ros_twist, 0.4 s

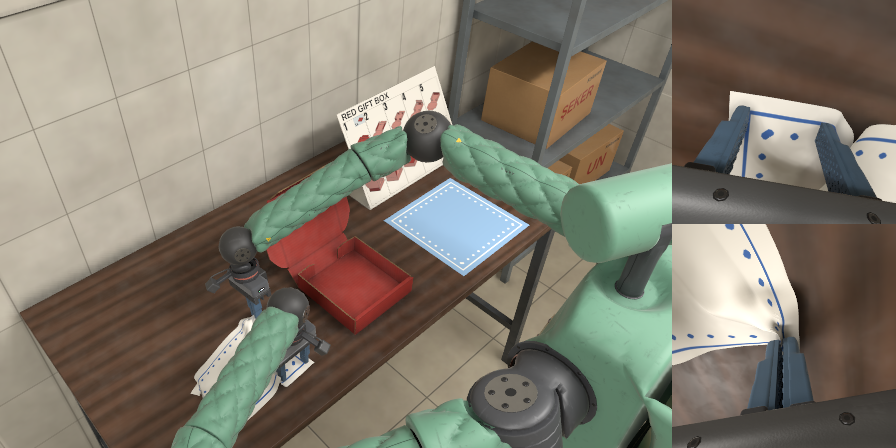R 758 244 24, -18 0 -98, 98 -3 -18, 2. L 582 279 13, 0 0 -100, -2 100 0, 59. Base. Camera -81 777 1214, 53 -51 -68, -70 -72 0

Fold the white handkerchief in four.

right_twist: {linear: {x: 0.004, y: 0.001, z: -0.001}, angular: {x: 0.01, y: -0.02, z: 0.00}}
right_gripper: {position: 0.005}
left_twist: {linear: {x: 0.000, y: 0.000, z: 0.000}, angular: {x: 0.00, y: 0.00, z: 0.00}}
left_gripper: {position: 0.059}
cmd_vel: {linear: {x: 0.000, y: 0.000}, angular: {z: 0.000}}
